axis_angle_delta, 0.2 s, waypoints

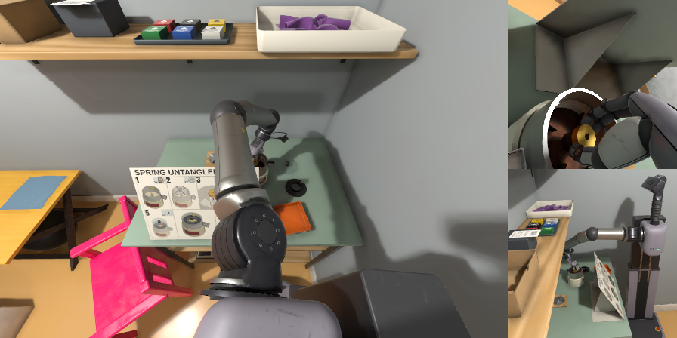R 84 -575 114, 0 0 -100, 66 75 0, 21, tips 13 23 104, 19 56 105, 5 56 105, -8 35 48. Base. Head -86 52. Camera 54 -79 693, 5 -62 -79, -100 -7 0

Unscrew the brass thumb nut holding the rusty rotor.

position: 0.1 0.0 0.0; rotation: 0.00 0.00 1.00 37.0; gripper: 0.6; thumb: 0.0 1.3 -0.4; index: -0.1 -0.5 -0.1; middle: 0.0 -0.6 -0.2; ring: 0.0 0.0 0.0
